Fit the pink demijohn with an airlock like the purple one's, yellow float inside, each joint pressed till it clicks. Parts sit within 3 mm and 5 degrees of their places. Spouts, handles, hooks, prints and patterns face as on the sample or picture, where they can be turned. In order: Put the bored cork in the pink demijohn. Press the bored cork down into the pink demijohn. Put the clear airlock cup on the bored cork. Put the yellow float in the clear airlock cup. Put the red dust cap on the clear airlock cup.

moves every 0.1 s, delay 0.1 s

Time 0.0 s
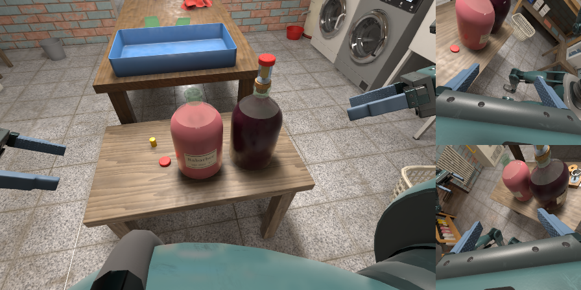C547 R561561331422558525552536578110e617578261 L429576309578559523547470417110e378578230

hold
R500502500 L500503500
R500509500e500509500 L500509500e500509500
R500517500e500517501 L500517500e500518501
R500523500e500523500 L500523500e500522500
R500526500e499524498 L500526500e500523498
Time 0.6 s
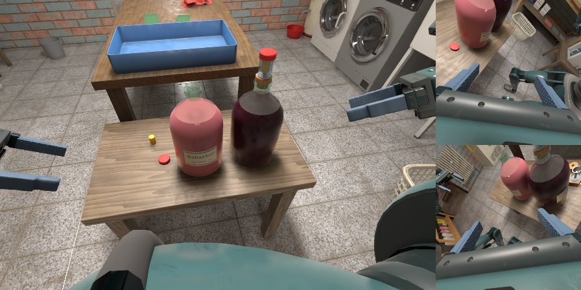C547 R561562331422558525552536577110e617577261 L429577309578559523547470417110e378577230

R500525500e499523498 L500525500e500523499
R500523500e499522499 L500523500e500522500
R500520500e500520501 L500520500e500520500
R500519500e500520501 L500519500e500520500
R500517500e501519501 L500517500e500519501
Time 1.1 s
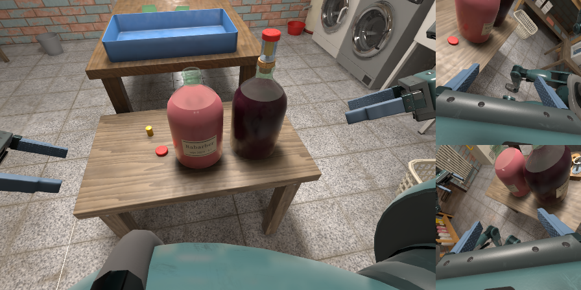C547 R561563331422558525552536578110e617578261 L429578309578559523547470417110e378578229

R500513500e502515503 L500512500e499517503
hold
L500501500
hold
hold
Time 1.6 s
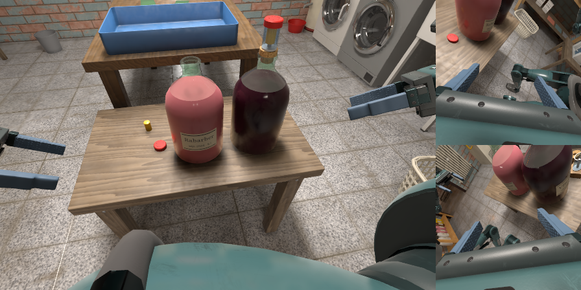C547 R561561331422558525552536578110e617578262 L429576309578559523547470417110e378578230

hold
hold
B502497501
B505491502
B509485503
B512481503
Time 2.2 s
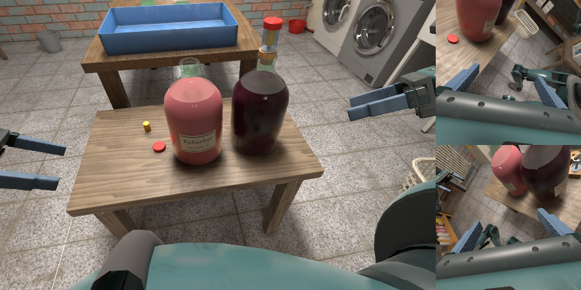C547 R561561331422558525552536578110e617578261 L429576309578559523547470417110e377578229

B514477504
L500500500 B517473506
B519469507
B520467507
B521465507
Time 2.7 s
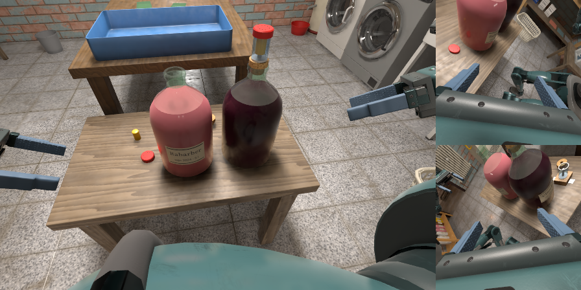C547 R561561331422558525552536577110e616578259 L429576309578559523547470417110e377578228

B522465507
B523464507
B522465507
B520466507
B519469506
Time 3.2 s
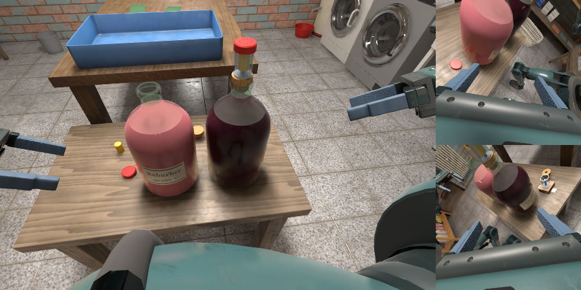C547 R561561331422558525552536577110e616578259 L429576309578559523547470417110e376578228

B518471506
B516475505
B513478505
B510483504
B507488502
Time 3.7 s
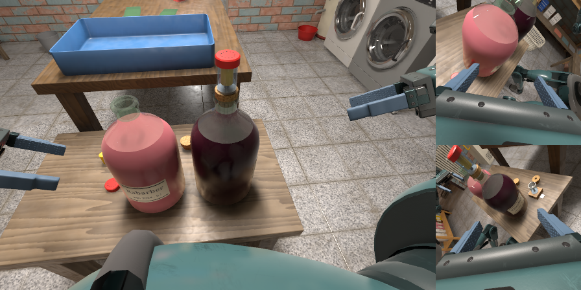C547 R561561331422558525552536578110e617578260 L429576309578559523547470417110e377578229

B504494501
hold
hold
hold
hold
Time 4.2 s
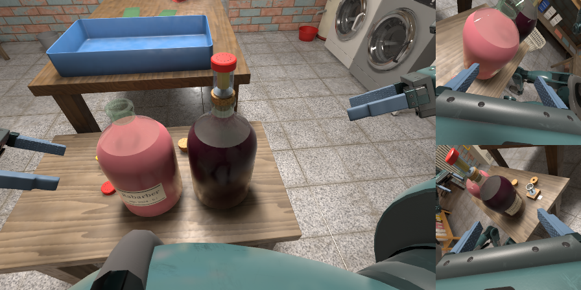C547 R561561331422558525552536578110e617578261 L429576309578559523547470417110e378578230

R495501504499500501461
R489503510498500503500
R481506518497500505500
R473508526497499506500
R466510531496496505500
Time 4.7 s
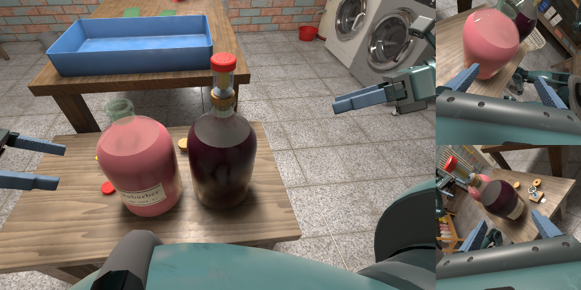C547 R554563337419554522549542576084e618576264 L429576309578559523547470417110e378578230

R465511531496494503500
R472510525497495501500e507464529
R479508519498496500500e505465524
R483506515498496500500
R485505516498496500500e493490524
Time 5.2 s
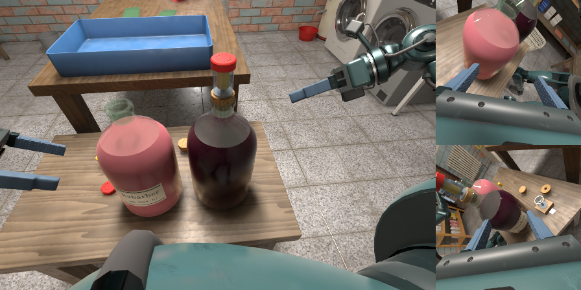C547 R539568351416553511541548578071e621560280 L429576309577559523547470417110e378578230

R484506517499495498500e483512528
R481508518500493496500e474523533
R480508518500492494500
R479509520501490492500
R476510523501488491500
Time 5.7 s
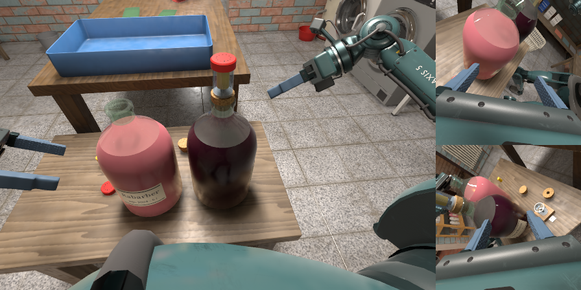C547 R530572360419559500534547581071e611564296 L429576309577559523547470417110e378578230

R474511525502488489500
R477511523504490487500
R480510522505491486500
R480510522505490485500
R480510522505491485500
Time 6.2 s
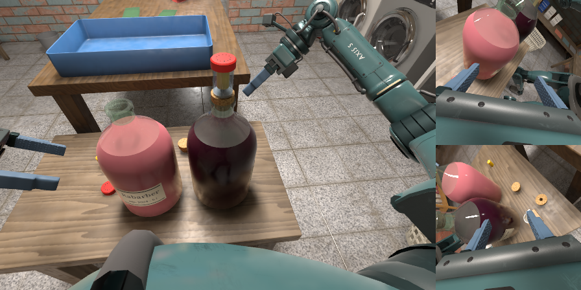C547 R517578373436576488526536590071e589565316 L429576309577559523547470417110e378578230

R483509521506493486500
R485508519507494486500
R486508518507495485500
R487508518507495484500
R487508518508495484500
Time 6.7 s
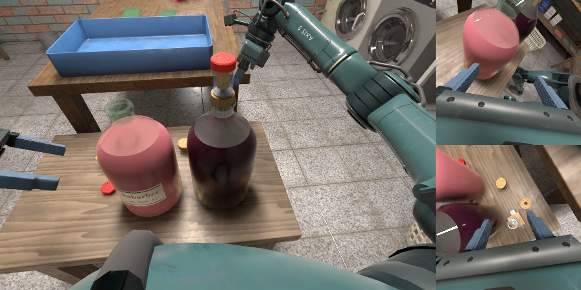C547 R508583383462592490521519596071e569556327 L429576309577559523547470417110e378578230

R489511516508496486500
R492516513507496487500
R495526509505497490500
R497536505
R499545501
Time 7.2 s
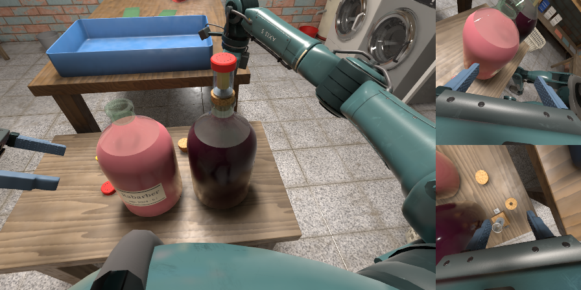C547 R504593390484599499517504598071e555551330 L429576309578559523547470417110e378578230

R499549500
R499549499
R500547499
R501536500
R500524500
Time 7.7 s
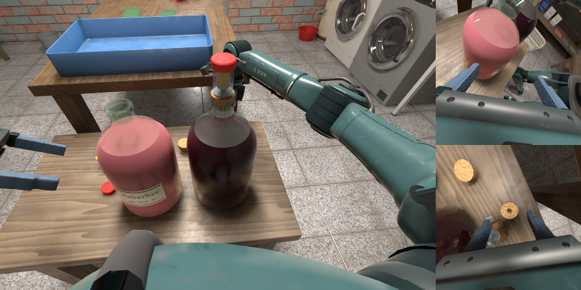C547 R504618390484599499517504598071e553562327 L429576309578559523547470417110e378578230

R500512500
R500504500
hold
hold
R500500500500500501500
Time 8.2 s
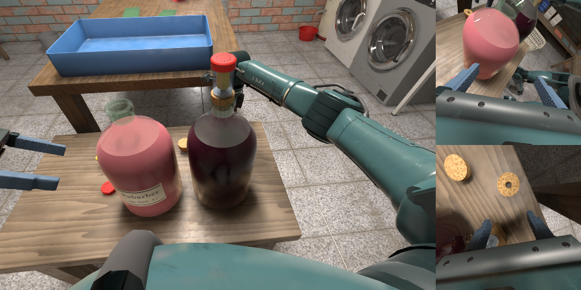C547 R503623391484599499517503598071e551564327 L429576309578559523547470417110e378578230

R496500502502501504500
R491500504504502508500
R488501504505503512500
R487501505505504513500
R487500505505504514500
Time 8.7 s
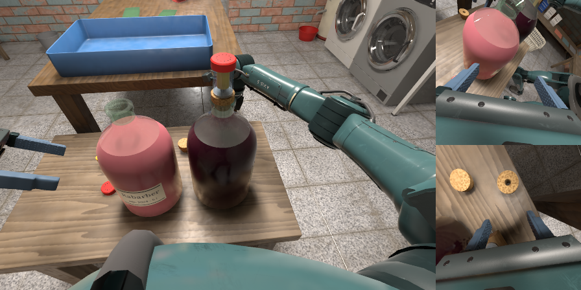C547 R500623392471596506520500598071e555567326 L429576309578559523547470417110e378578230

R486499505505504514500
R489500505505504512500
R490500504505503510500
R494500502503501506500
R498499501
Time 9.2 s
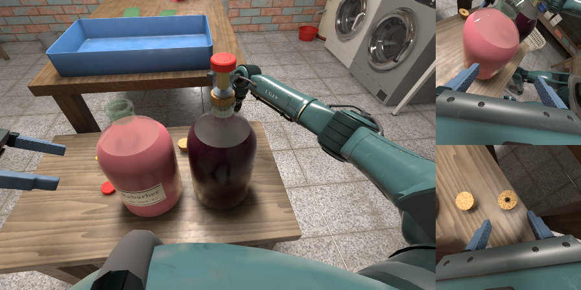C547 R493623395452586517527496596071e560572322 L429576309578559523547470417110e378578230

hold
hold
R496503501501501502496
R491506503502502505500
R484511506503503509500
R480513508505504511500
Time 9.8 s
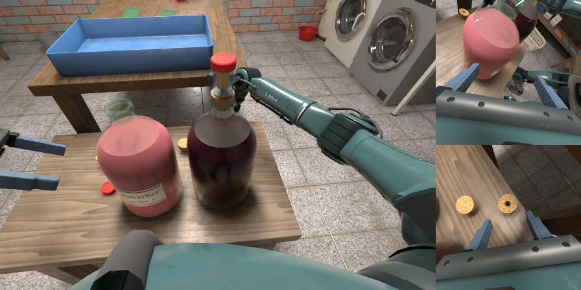C547 R491625396447583519529496596067e559575321 L429576309578559523547470417110e378578230

R481514507504503508500
R486513505
R491509504
R495506502500500500460
R498503501500500500460
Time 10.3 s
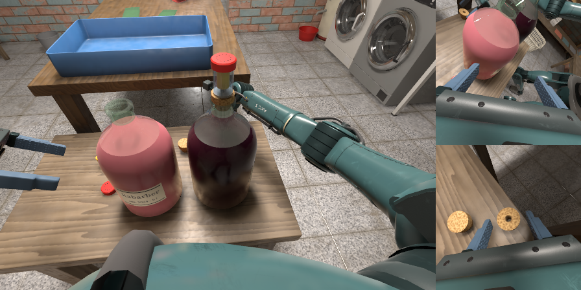C547 R483631399440577524532495594067e552577320 L429576309578559523547470417110e378578230

R499501501500500500460
R499500501500500500460
R500500500500500500490
R500500500500500500490
R500500500500500500490
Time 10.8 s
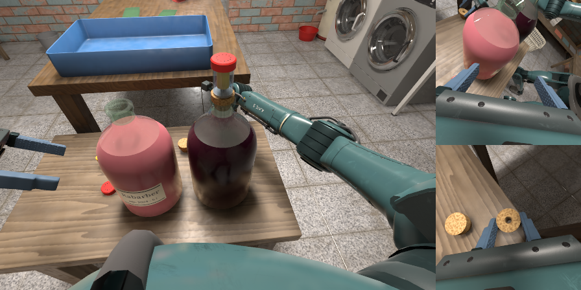C547 R482632399440576524532495595045e551577320 L429576309578559523547470417110e378578230

R500500500
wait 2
R504495498
R509488496
R518478493e530503496
R524468490e538501495
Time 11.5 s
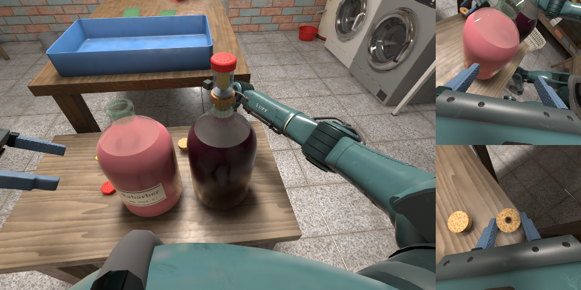C547 R484629398440576525533495594045e555577320 L429576309578559523547470417110e378578230

R527460489e540495495
R524456490
R516452493
R508448497
R503447499
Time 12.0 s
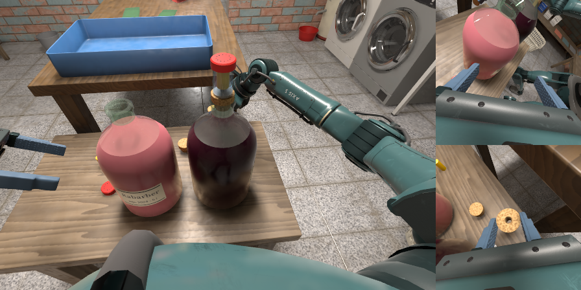C547 R496608393441576525533495594045e573574319 L429576309578559523547470417110e378578230

R501447500
R499446499
R497447497
R495450492500502500500
R492450486500504500500
